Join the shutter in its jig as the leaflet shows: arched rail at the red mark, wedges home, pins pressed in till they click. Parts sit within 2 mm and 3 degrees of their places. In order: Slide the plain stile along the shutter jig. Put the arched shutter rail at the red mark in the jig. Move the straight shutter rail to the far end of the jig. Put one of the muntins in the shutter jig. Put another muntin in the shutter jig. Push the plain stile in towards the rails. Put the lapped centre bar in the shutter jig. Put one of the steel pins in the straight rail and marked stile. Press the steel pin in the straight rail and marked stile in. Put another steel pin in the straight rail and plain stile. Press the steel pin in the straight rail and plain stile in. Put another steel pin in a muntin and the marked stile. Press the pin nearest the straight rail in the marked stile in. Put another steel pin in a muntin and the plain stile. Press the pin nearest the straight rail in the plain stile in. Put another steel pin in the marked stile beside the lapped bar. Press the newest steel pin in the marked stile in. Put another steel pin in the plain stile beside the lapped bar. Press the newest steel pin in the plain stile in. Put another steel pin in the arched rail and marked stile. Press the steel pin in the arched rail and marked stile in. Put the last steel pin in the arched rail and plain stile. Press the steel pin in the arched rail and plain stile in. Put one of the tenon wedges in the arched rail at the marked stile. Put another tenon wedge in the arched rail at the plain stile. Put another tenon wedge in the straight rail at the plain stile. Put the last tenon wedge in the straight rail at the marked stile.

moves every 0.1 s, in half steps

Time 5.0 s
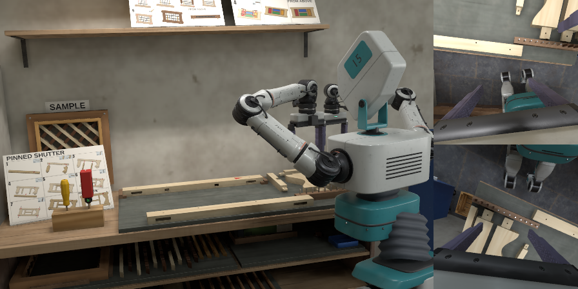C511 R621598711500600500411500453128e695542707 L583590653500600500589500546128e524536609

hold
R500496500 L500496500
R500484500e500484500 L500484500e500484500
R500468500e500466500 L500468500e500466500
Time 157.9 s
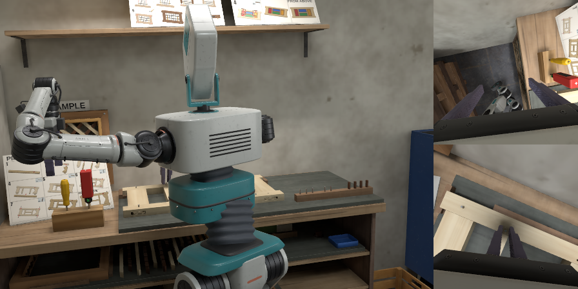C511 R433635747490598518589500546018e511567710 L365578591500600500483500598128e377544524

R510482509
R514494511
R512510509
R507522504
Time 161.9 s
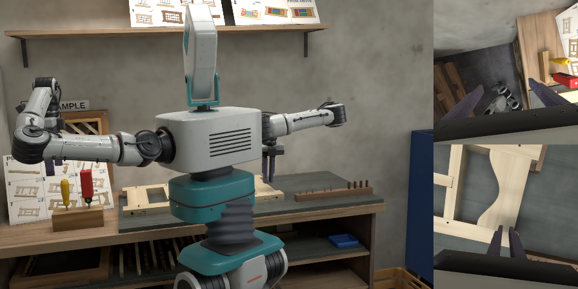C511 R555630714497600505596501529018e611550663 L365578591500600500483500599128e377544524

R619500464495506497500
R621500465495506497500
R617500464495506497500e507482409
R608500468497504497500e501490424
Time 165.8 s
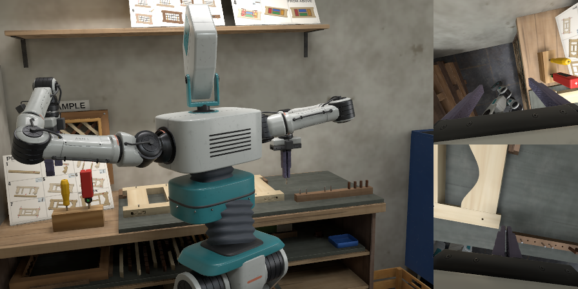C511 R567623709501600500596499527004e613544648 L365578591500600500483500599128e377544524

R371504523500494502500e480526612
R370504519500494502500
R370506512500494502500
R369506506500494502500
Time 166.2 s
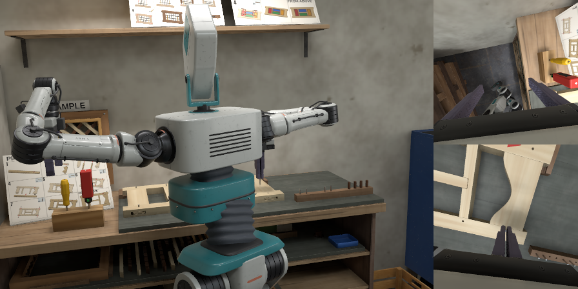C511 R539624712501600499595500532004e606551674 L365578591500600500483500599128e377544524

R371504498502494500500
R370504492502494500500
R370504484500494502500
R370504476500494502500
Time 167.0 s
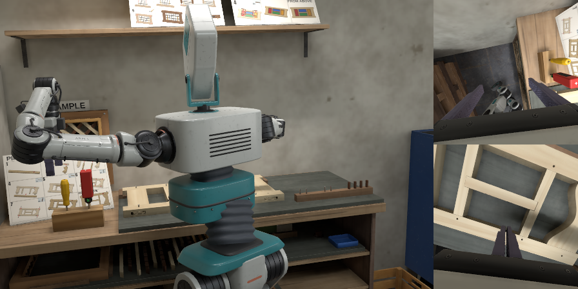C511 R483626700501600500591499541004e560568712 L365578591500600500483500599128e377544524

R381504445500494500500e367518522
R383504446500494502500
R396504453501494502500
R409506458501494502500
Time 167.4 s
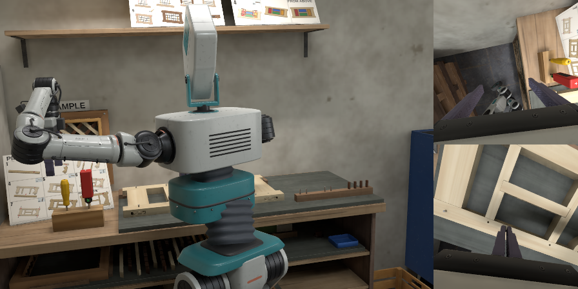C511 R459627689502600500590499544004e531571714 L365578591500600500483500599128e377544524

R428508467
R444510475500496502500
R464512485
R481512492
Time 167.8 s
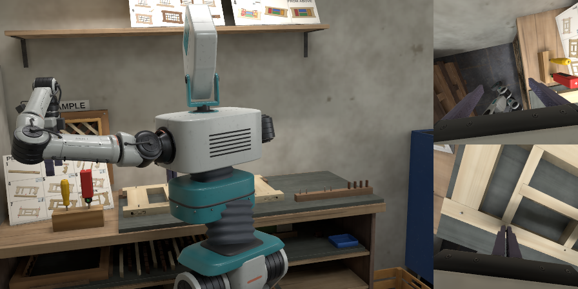C511 R448629684501600500589499546004e517573711 L365578591500600500483500599128e377544524

R493508496500500502500
hold
hold
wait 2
R500502500
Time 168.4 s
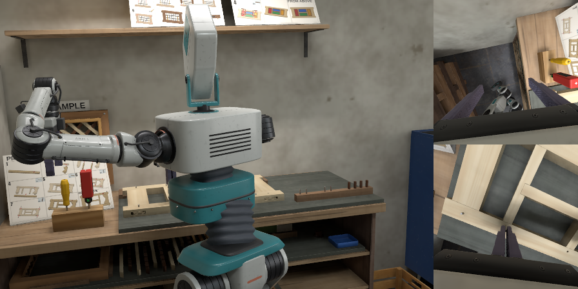C511 R448630684500600500589500547004e517573711 L365578591500600500483500599128e377544524

R500504498
R502508499
R502510499
R500512500
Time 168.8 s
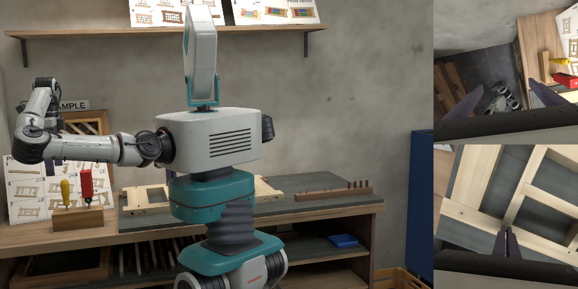C511 R448632683500600500589500547004e517574711 L365578591500600500483500599128e377544524

R500512500
R500512500
R500510500
R500510500
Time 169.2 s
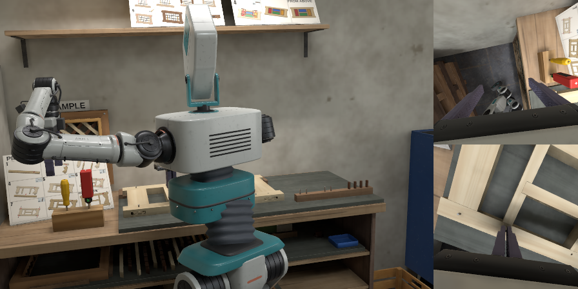C511 R448634683500600500589500546004e517575711 L365578591500600500483500599128e377544524

R500512500
R500512500
R500510500
R500506500
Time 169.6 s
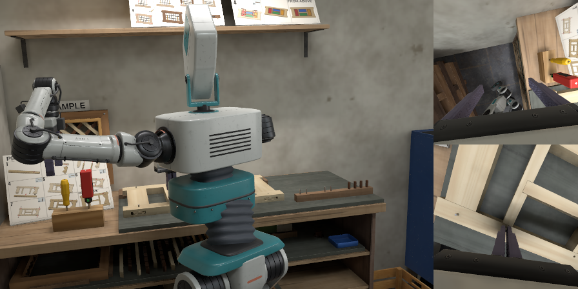C511 R448636683500600500589500546004e517576710 L365578591500600500483500599128e377544524

hold
hold
R500502500500500500513
hold
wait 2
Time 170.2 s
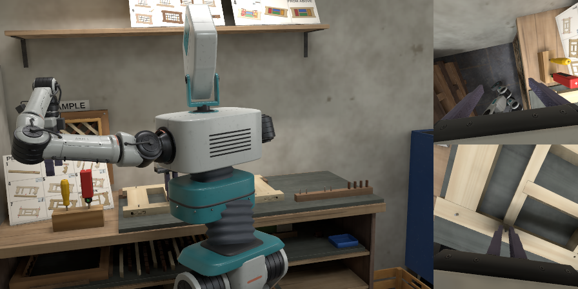C511 R448637683500600500589500547017e517576710 L365578591500600500483500599128e377544524

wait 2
R500494500
R500486500
R504482501
R509482504
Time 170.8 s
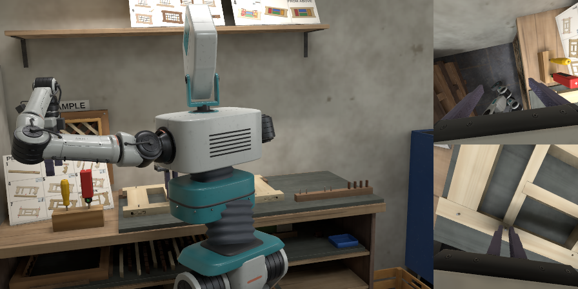C511 R448634683500600500589500547017e517575711 L365578591500600500483500599128e377544524

R513488507
R513502507
R511516505
R505524503
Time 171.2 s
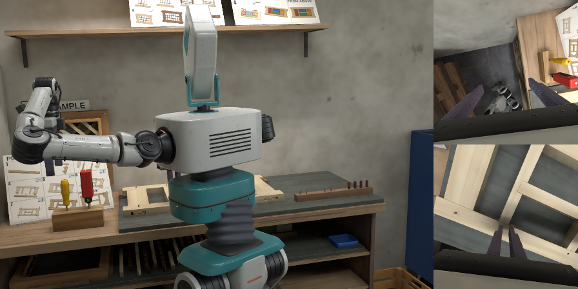C511 R451634685500600500589500546017e520575711 L365578591500600500483500599128e377544524

R501524502
R502526500
R502526500
hold
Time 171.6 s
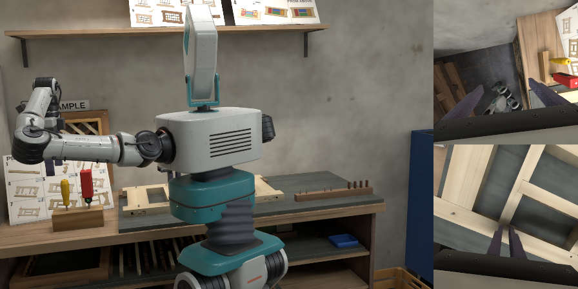C511 R450636685499600500588501547017e521576711 L365578590500600500483500599128e377544524

R504514501
R504504501
R502494500
R502486500
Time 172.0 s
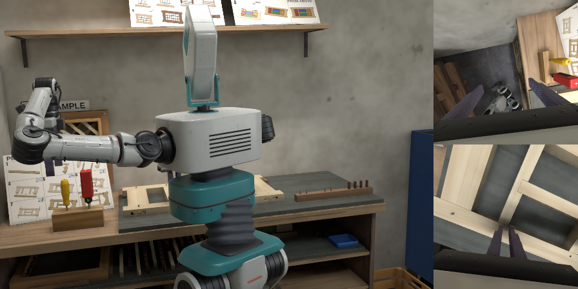C511 R451636685500600500589500546017e521576711 L365578591500600500483500598128e377544524

R500486498
R500494500
hold
hold
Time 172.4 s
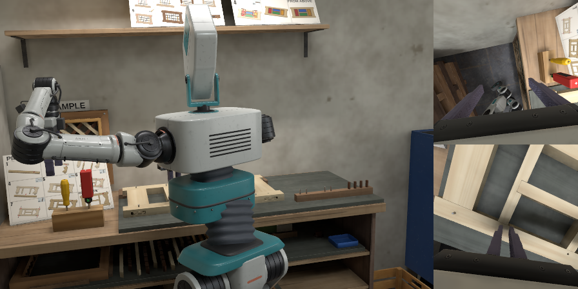C511 R451634685500600500589500546017e521575711 L365578591500600500483500599128e377544524

hold
R507492504
R519484508
R543482518500502500500
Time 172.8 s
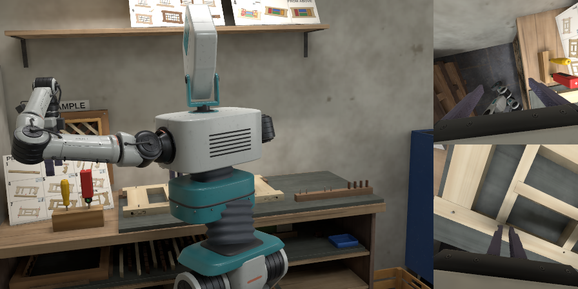C511 R454632686500600500589500546017e522575712 L365578591500600500483500599128e377544524

R569486531500504500500
R595492543500504500500
R609496550500506500500
R617500552
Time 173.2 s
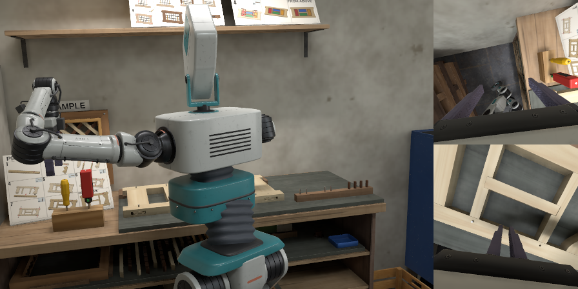C511 R475630696499600500590501543017e544572714 L365578591500600500483500599128e377544524

R620502549499504498500
R621500545500506498500
R622500541500506498500
R625500536499506498500
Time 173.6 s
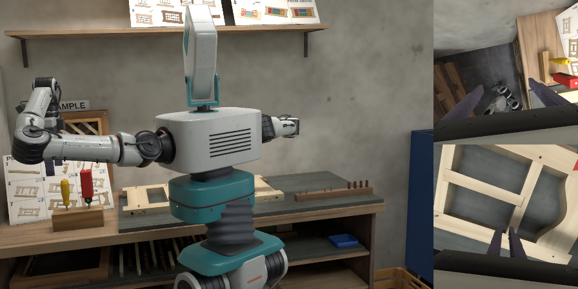C511 R502630706500600500592500539017e574567706 L365578591500600500483500599128e377544524

R626500532500506500500
R625500527500506500500
R626500523500506498500
R627500518500506498500
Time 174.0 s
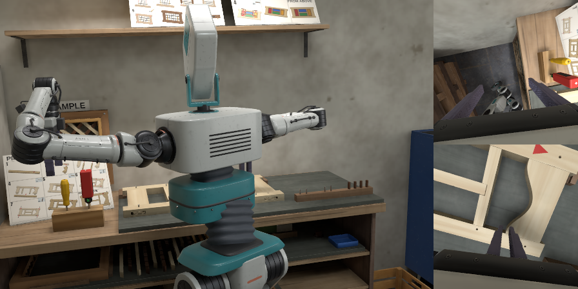C511 R530630712499600500594501535017e598556687 L365578591500600500483500598128e377544524

R631500512500506498500e566450396
R630498506500506498500e553462395
R629498502500506500500
R628500495498506500500
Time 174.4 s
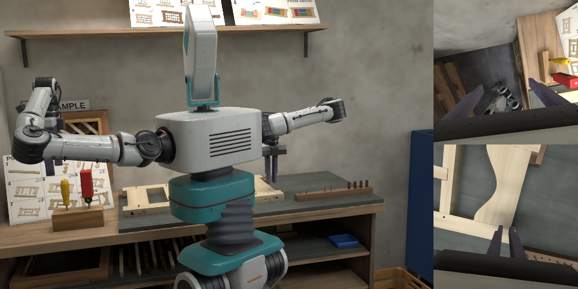C511 R559630713499600500595501531017e610546663 L365578591500600500483500599128e377544524

R630500489499506498500
R628500487500506498500
R627500485e508486422
R627500483500504498500e503492433
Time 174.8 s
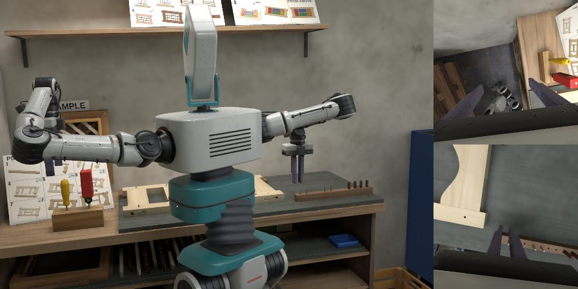C511 R587630710499600500596501527017e613540644 L365578591500600500483500598128e377544524

R625500482500506498500e501494443
R615500484500506498500e501502461
R602500487500504500500
R583502489
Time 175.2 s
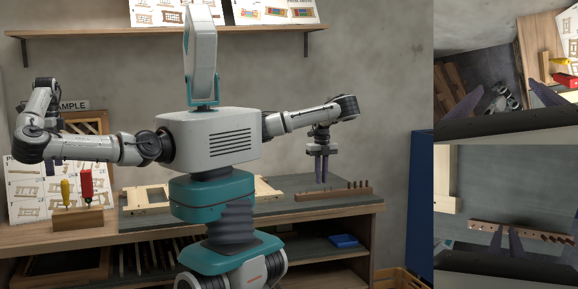C511 R611630706499600500597501523017e613541635 L365578591500600500483500599128e377544524

R563502492499502498500
R542502496
R525504498500502498500
hold
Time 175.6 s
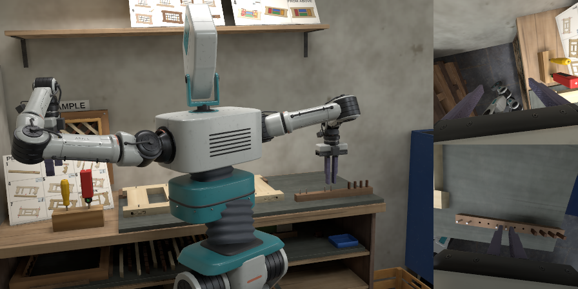C511 R620631705500600500598500522017e613541634 L365578591500600500483500599128e377544524

R502500499
hold
R500500500
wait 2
R500510500
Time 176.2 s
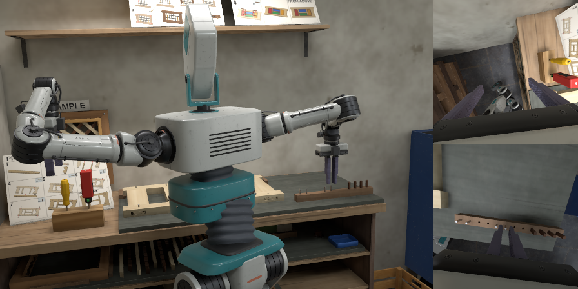C511 R620631705500600500598500522017e613541634 L365578591500600500483500599128e377544524

R500518502
R500520502
R500516500
R500510500
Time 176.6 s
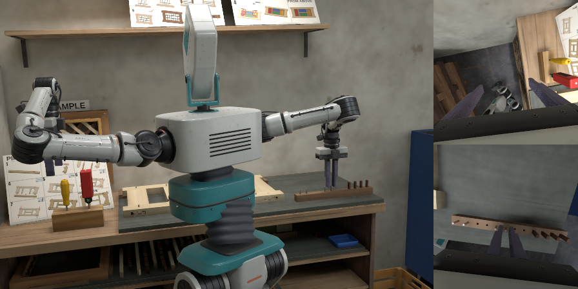C511 R619635705500600500598500522017e614542635 L365578591500600500483500599128e377544524

hold
R500500500
R500498500500500500482
hold
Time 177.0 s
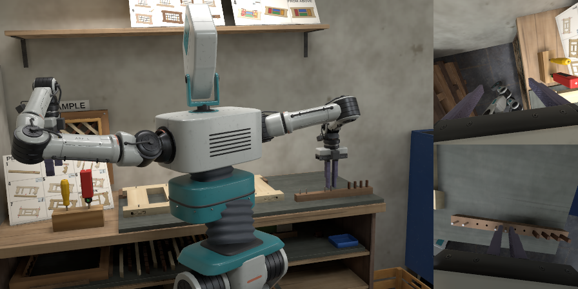C511 R619635705500600500598500522017e614542635 L365578591500600500483500599128e377544524

R500500500
hold
hold
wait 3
R500488500
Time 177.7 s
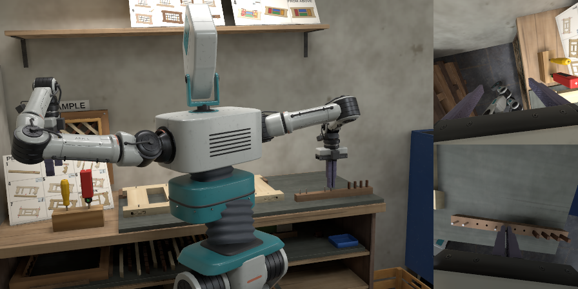C511 R619635705500600500598500522004e614542635 L365578591500600500483500599128e377544524

R500474500e499500494
R498460500
R493452503
R470460514500498500500
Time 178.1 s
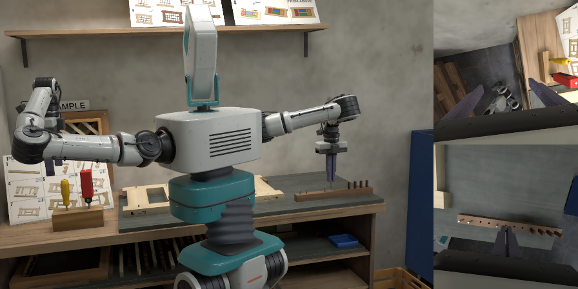C511 R619627706500600500598500522004e613540633 L365578591500600500483500599128e377544524

R443472526500496500500
R413484537498494500500e501500537
R395494545500494500500
R385502551500494502500
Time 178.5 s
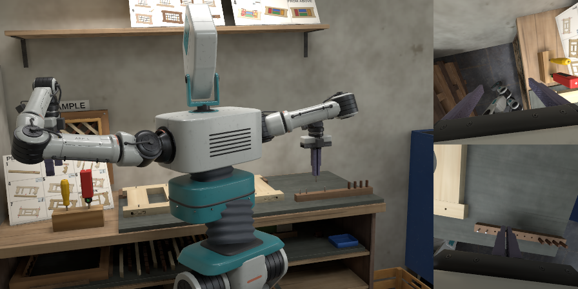C511 R601623713501600500597499526004e613539641 L365578591500600500483500599128e377544524

R383504551500494502500
R383504551500492500500
R383504551502492500500e486528585
R381504550501494502500e478538591
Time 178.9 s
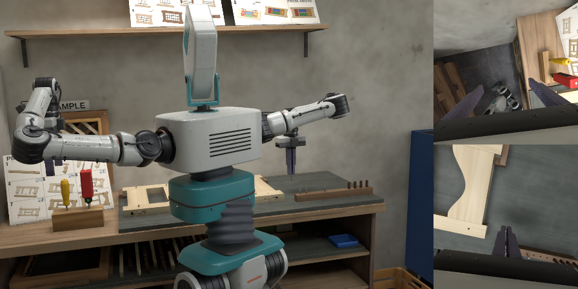C511 R575624724501600500595499531004e611542660 L365578591500600500483500599128e377544524

R383504551501494502500e469540596
R383506551500492500500e461546598
R383504551500492500500
R383504551502494500500
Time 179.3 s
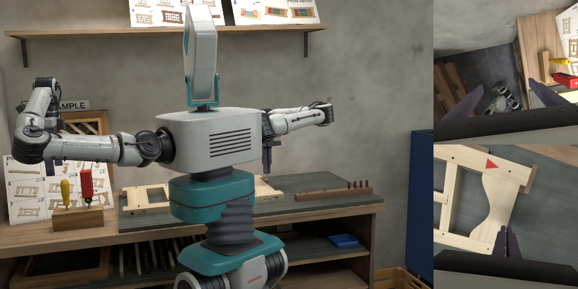C511 R549625735500600499593500536004e601553682 L365578591500600500483500599128e377544524

R383504551502494500500
R383504553502492500500
R383504553502492500500
R384506549502492500500
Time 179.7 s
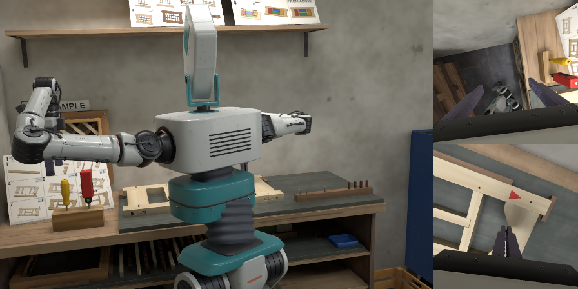C511 R524626747500600499591500541004e582564701 L365578591500600500483500599128e377544524

R386504547502494500500e396522558
R399506544502494500500
R413506539502494500500
R431510531
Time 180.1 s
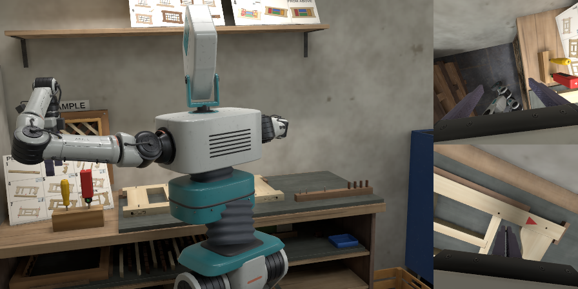C511 R501627756501600499589500545004e560568711 L365578591500600500483500599128e377544524

R447510525501496502500
R468512515
R484512508
R495508505502500500500
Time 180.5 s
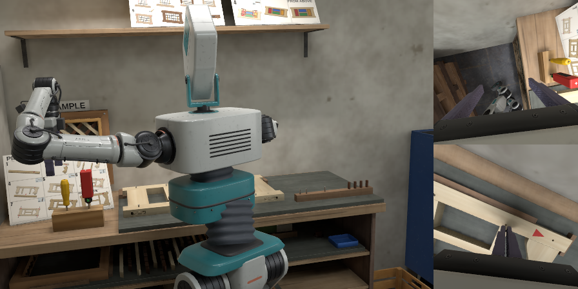C511 R493629760500600499588500547004e551570713 L365578591500600500483500599128e377544524

hold
hold
R500500500
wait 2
R500502500
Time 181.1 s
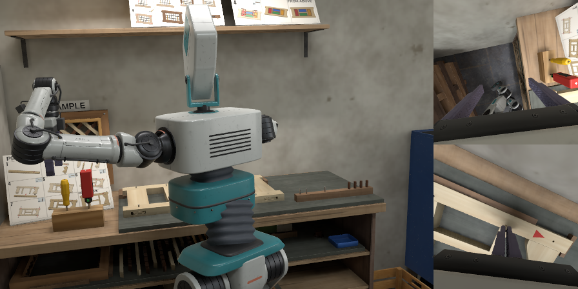C511 R493630760500600500588500547004e551570713 L365578591500600500483500599128e377544524

R500506500
R500510500
R500510500
R500510500
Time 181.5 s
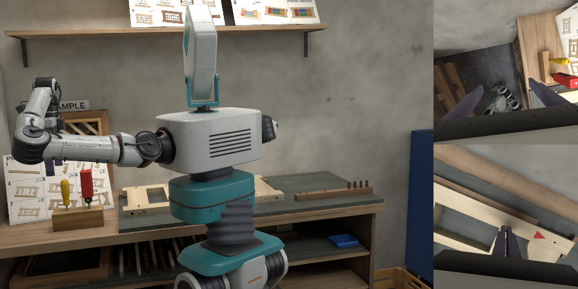C511 R493632760500600500588500547004e551570713 L365578591500600500483500599128e377544524

R500512500
R500512500
R500512500
R500510500
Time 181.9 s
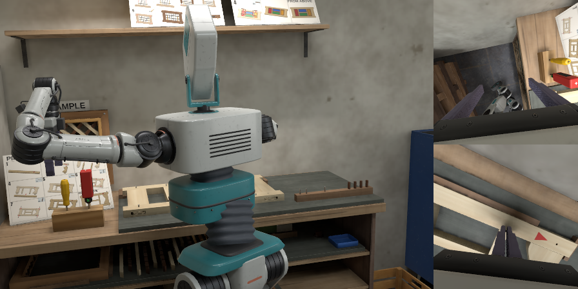C511 R493634760500600500588500547004e551571713 L365578591500600500483500599128e377544524

R500510500
R500510500
R500510500
R500508500
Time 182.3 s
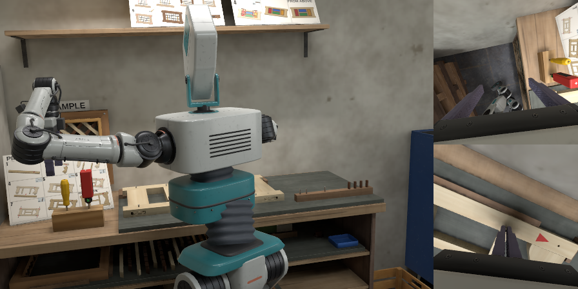C511 R493636760500600500588500547004e551572713 L365578591500600500483500599128e377544524

hold
hold
R500502500500500500513
hold
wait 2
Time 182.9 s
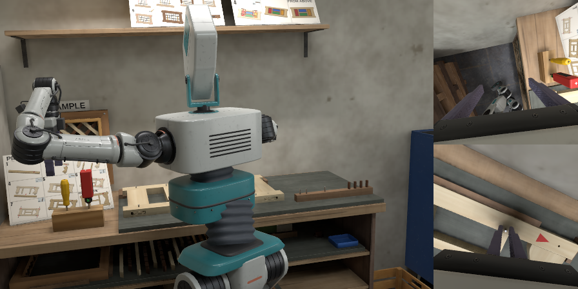C511 R493637760500600500588500547017e551572713 L365578591500600500483500599128e377544524

hold
R500490500
R502482500
R507480504
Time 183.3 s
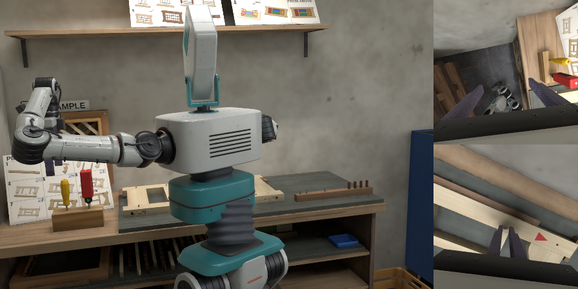C511 R493634760500600500588500547017e552572713 L365578591500600500483500599128e377544524

R513486505
R513498507
R511512507
R507522504
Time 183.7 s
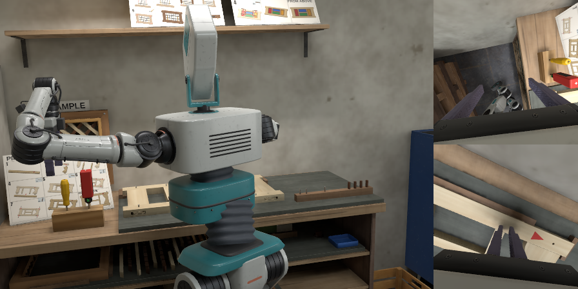C511 R496635761500600500588500547017e553571713 L365578591500600500483500599128e377544524

R502526500
R502530499
R502532499
R502530499
